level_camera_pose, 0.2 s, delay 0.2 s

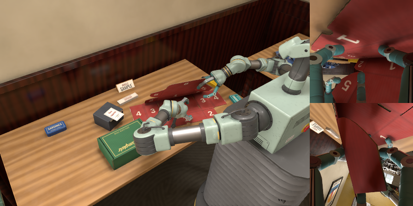R 256 886 1098, -81 53 -25, 25 -7 -97, 73, tips 0 -44 147, 39 23 146, -39 23 146. L 168 980 1024, 41 66 63, -89 44 12, 74, tips 0 45 146, 39 -23 147, -39 -23 147. Base. Camera 1796, 0 67 74, 100 0 0
R564722524419553475525493403073t500500500i500500500m500500500 L542745506541566563411544512074t500500500i500500500m500500500 B500500500

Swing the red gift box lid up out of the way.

R566729516417553481530512405072t500502499 L543748506542566562412546511082t500511501
